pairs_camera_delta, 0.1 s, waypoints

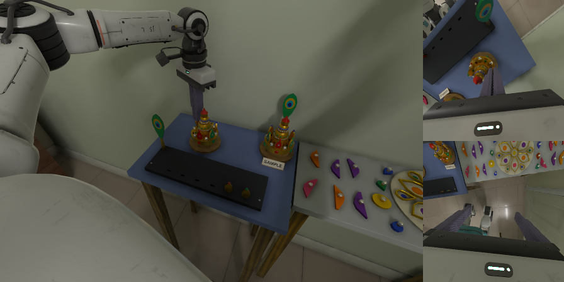R 345 8 103, 0 73 68, 78 42 -46, 128. L -45 -81 619, 0 73 68, -61 -54 58, 2. Base. Head 38 43. Camera 437, 0 -73 -68

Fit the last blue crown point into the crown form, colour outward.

L: position x=+0 y=+3 z=+3 rotation rx=+0.2 ry=-0.5 rz=-0.5 grip=-2 | base forward=+0 left=+0 turn_left=+0.0 | head pan=-0.3 tilt=-0.1
